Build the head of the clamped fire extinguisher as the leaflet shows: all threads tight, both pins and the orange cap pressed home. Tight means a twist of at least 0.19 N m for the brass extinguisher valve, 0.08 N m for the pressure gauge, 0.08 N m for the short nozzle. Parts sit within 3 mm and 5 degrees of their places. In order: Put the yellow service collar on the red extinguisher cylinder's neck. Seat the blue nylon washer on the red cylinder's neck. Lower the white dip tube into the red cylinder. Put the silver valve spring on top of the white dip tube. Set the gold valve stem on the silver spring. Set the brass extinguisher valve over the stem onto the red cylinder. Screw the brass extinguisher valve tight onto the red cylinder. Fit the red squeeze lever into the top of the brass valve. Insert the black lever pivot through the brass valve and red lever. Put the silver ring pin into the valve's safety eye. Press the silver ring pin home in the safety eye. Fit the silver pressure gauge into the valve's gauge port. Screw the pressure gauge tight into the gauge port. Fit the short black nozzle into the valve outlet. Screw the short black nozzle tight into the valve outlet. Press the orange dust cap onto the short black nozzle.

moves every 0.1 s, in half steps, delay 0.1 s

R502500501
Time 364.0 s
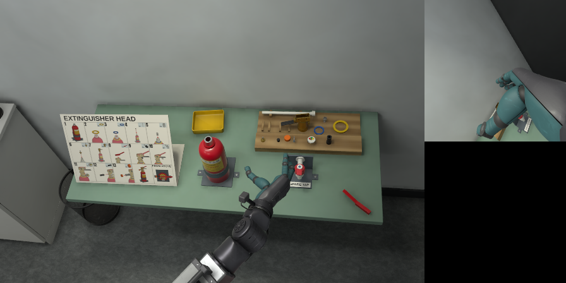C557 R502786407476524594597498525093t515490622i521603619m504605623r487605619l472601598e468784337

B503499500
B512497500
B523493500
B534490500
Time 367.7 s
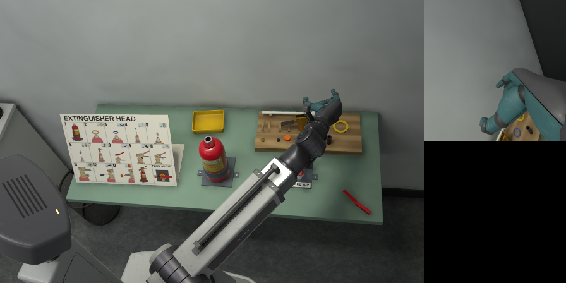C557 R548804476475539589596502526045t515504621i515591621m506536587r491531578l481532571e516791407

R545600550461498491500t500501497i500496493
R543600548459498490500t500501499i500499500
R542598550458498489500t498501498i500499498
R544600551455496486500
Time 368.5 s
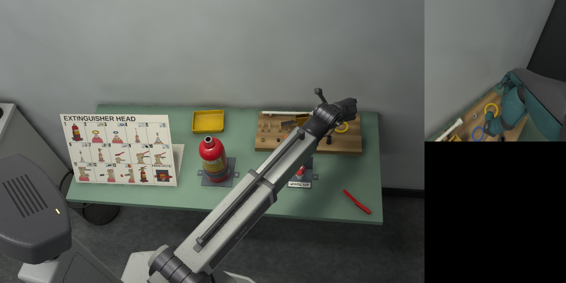C557 R567850495482586547595504530034t514511611i515584612m506536587r491531578l481532571e533807442

R527608540454496480500
R518596528461496484500
R509574515473498488500
R502546507487498494500
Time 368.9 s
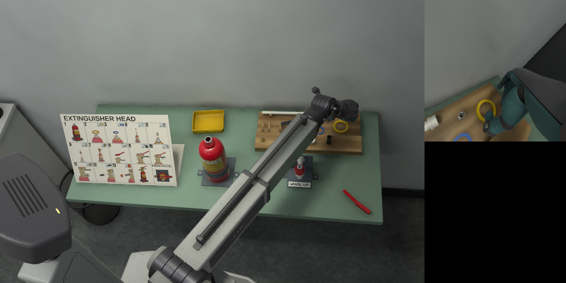C557 R574873502494599516595501532034t515511612i515584612m506536587r491531578l481532571e536821463

R500520503
R500504500498500499500
hold
hold
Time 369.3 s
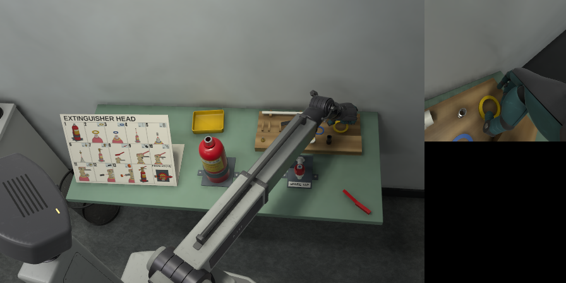C557 R574879503496599510594500533034t515511612i515584612m506536587r491531578l481532571e535827466

R496506489
R492514478
R495520483
R498526496
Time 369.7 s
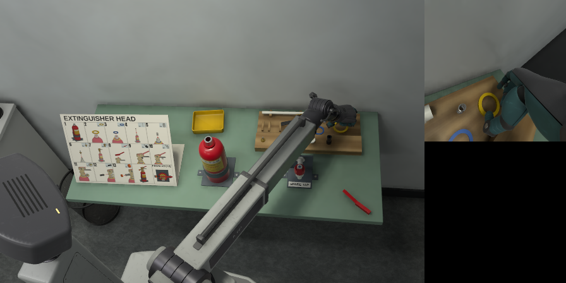C557 R573881501497599510594500533034t515511612i515584612m506536587r491531578l481532571e534828464

R500528500
R500526500498500499500
R500516500
hold
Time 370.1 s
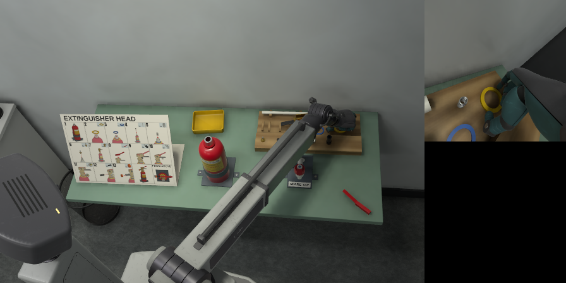C557 R573886500497600509594500533034t515511612i515584612m506536587r491531578l481532571e534833463

hold
hold
Rt500501498i500498498
R502502501t501505495i501495493
R502504501
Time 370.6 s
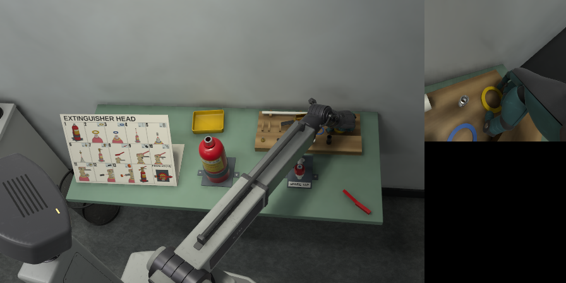C557 R573887500497600509594500533033t515512610i515583611m506536587r491531578l481532571e534833463

R500504500t501505497i501496496
Rt501505498i501496499
R500502500t501501500i500501500
Rt500502500i500497499m500499498r500500499l501500499
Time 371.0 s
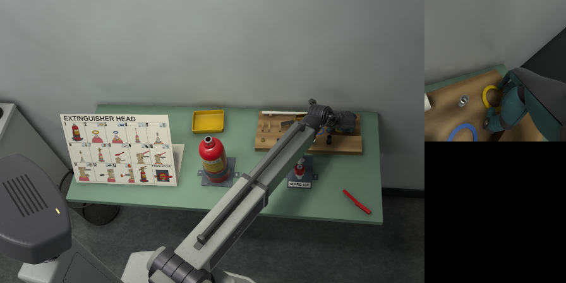C557 R573888500497600509594500533026t516518607i516580606m506536587r491531578l481532571e534834463

R500504500t500504499i501494498m500498496r500499496l502499496
Rm500498496
R500504500m500498496r500499496l502499496
Rm500498496r500499496l502500496
Rt499504499m501499496r500499496l501500496
